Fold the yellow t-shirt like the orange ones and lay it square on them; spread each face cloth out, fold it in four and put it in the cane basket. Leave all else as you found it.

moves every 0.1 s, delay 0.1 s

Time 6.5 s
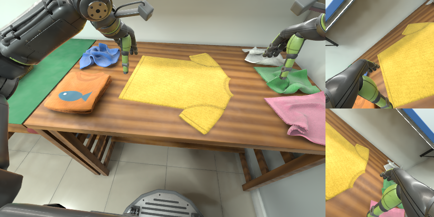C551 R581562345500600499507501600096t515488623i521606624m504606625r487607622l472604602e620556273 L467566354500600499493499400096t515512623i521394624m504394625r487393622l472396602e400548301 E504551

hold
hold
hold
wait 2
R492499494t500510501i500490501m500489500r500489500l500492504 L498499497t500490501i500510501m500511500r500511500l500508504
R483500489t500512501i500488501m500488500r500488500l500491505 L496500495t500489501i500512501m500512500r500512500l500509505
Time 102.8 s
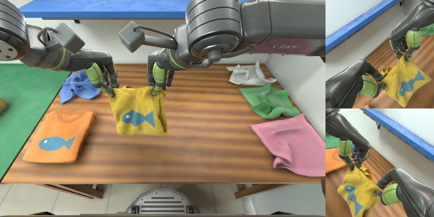C552 R494568316481598492466501594005t518538624i521558627m505558626r487548622l472550610e589528300 L466568316519598493465500406001t518466624i522448626m507451625r488453622l472451610e380553279 E500552

hold
hold
hold
hold
hold
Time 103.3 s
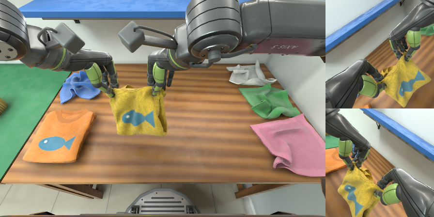C552 R494568316481598492466501594005t518538624i521558627m505558626r487548622l472550610e589528300 L466568316519598493465500406001t518466624i522448626m507451625r488453622l472451610e380553279 E500552

hold
hold
hold
hold
hold
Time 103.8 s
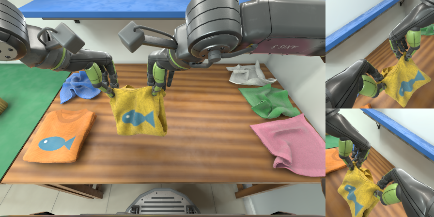C552 R494568316481598492466501594005t518538624i521558627m505558626r487548622l472550610e589528300 L466568316519598493465500406001t518466624i522448626m507451625r488453622l472451610e380553279 E500552

hold
hold
hold
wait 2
B500502500
B499509500
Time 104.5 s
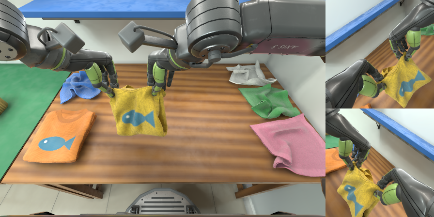C552 R494568316481598492466501594005t518538624i521558627m505558626r487548622l472550610e589528300 L466568316519598493465500406001t518466624i522448626m507451625r488453622l472451610e380553279 E500552

B498519500
L497499499 B496530500
B495539500
B494548500
B494554500
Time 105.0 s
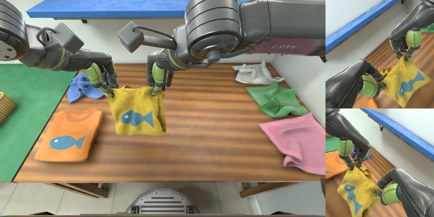C552 R493568316480598492466501594005t518538624i521558627m505558626r487548622l472550610e587528300 L465568316519598493465500406001t518466624i522448626m507451625r488453622l472451610e379553278 E500552

B493557500
B493559500
B493560500
B493559500
B493555500
